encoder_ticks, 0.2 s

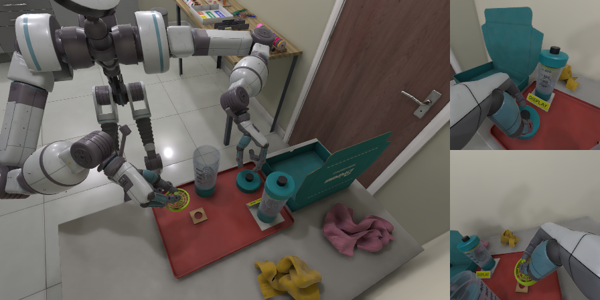R joints 78 23 -44 118 39 -70 84, 706 138 177, 1 77 -63, 100 -1 1, 0, tips 21 46 153, 24 73 155, 9 55 79. L joints -20 84 43 135 38 -66 120, 615 436 100, 45 -33 -83, -57 -82 2, 21, tips 21 -29 153, 22 -87 155, 9 -55 93. Torso joints 385. Base. Camera 1112 94 824, -61 29 -74, 33 94 9
2939,2312,1544,3395,2494,1249,3002,0,21,46,153,24,73,155,9,55,79,1823,3009,2539,3587,2482,1298,3409,21,21,-29,153,22,-87,155,9,-55,93,385,0,0,2048

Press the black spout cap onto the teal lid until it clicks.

2997,2288,1549,3403,2525,1196,3025,0,23,62,148,27,57,150,9,55,79,1817,2925,2522,3602,2398,1418,3430,21,21,-29,153,22,-86,155,9,-54,93,385,0,0,2048
